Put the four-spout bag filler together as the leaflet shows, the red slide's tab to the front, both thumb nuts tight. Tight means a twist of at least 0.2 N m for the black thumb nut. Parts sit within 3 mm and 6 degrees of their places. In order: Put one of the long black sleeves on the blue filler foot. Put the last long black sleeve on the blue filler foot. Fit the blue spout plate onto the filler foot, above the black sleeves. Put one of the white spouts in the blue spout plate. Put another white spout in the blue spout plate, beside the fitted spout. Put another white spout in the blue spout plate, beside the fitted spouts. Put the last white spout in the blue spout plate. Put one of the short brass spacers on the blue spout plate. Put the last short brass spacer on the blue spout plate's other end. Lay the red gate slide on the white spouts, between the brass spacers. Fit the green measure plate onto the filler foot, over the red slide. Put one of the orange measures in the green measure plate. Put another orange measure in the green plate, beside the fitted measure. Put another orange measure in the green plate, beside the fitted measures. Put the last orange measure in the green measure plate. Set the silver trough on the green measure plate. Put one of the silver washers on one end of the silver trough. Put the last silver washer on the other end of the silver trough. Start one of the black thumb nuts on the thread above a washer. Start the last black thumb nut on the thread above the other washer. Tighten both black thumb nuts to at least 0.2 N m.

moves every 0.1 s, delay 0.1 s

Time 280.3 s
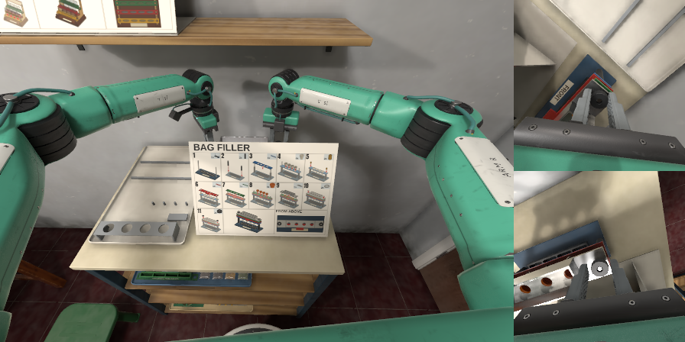C546 R519620398500600499599500488034e589559337 L455618400500600500456500590026e403551324

R500499498500443500500 L500499498500557500500
R500498498501443500500 L500499498500557500500
R500498499501444500500 L500498498500557500500
R500498499500443500500 L500498498500557500500
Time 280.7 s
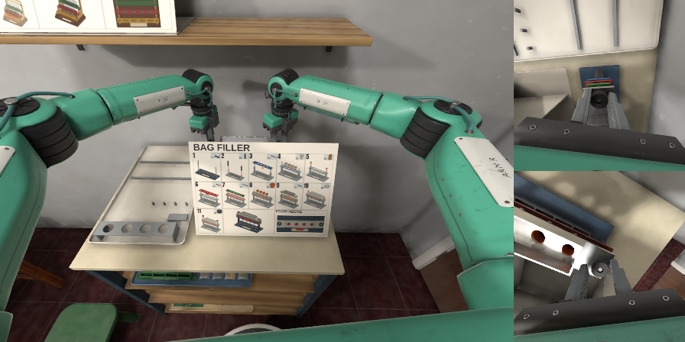C546 R519620398500600500575500566034e589560336 L455618400500600500537500593026e403552323

R500499498500443500500 L500498497500557500500
R500499498500443500500 L500498497500557500500e503502501
R500499498500443500500 L500498497500557500500
R500498498500443500500 L500498497500557500500
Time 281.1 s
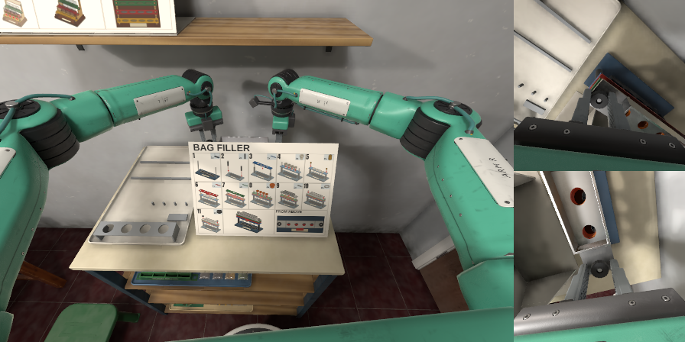C546 R519620398500600499502501600034e589560336 L455618400500600501594500535026e402553323

R500498498500443501500 L499498497500557500500
R500498499500444501500 L499498497500557500500
R500499498500444500500 L499498497500557500500
R499499498501443500500 L498498497500557501500
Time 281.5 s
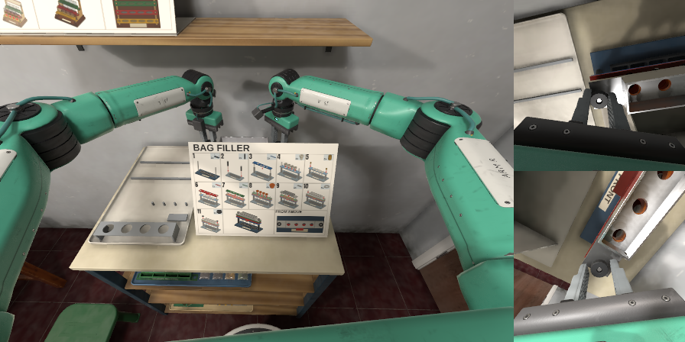C546 R519620398499600499428500569034e589560336 L456618400500600501589500454026e402555323

R499499498501443500500 L498498497500557501500
R500499499500443500500e494498502 L498498497500557500500
R500499498500443500500 L498498497500557500500
R499498498501443500500 L497498497500557501500
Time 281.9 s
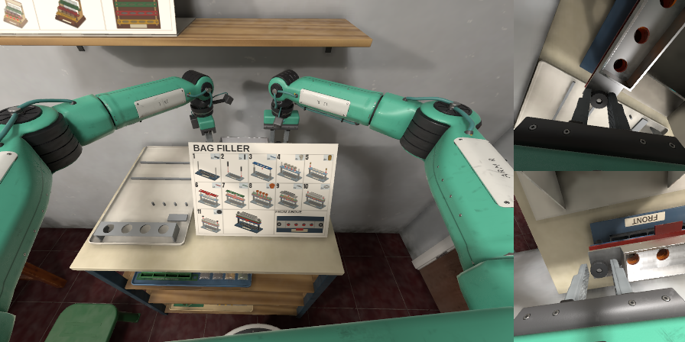C546 R519621398500600499400499492034e589560336 L456619400501600501525501403026e402556323

R499499498501447500478 L497498498500557501500
R500498499500467500500 L497498498500556501500
R500499499500491500500 L497498498500556501500
R499499498500521499500 L498498498500557501500
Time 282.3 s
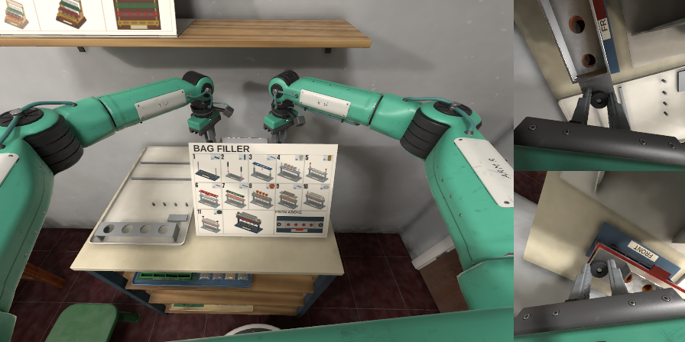C546 R519621398499600499422499437026e589560336 L456619400500600501446501416026e402557323

R499499498500544500500 L498498499500557501500
R499499498500555500500 L498498499500557500500
R499499498500557500500 L498498499500557500500
R499498498500557500500 L498498499500557501500
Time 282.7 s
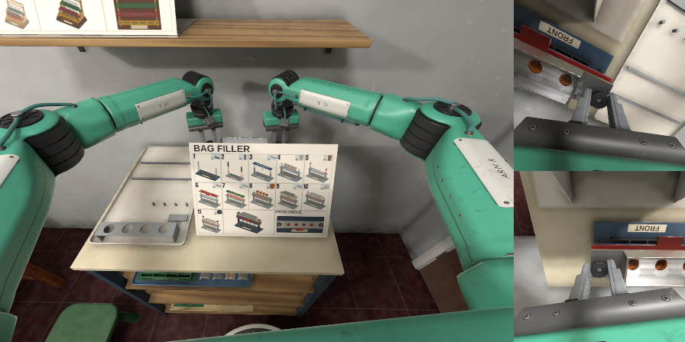C546 R519621398500600500400500494026e589560336 L456619400500600500401500484026e402558323

R499498498500557500500 L498498499500553500510
R499498498499557500500 L499498499500533500509
R499498498499557500500 L499498499500509500500
R499498498500557500500e495498502 L500498498500479501500
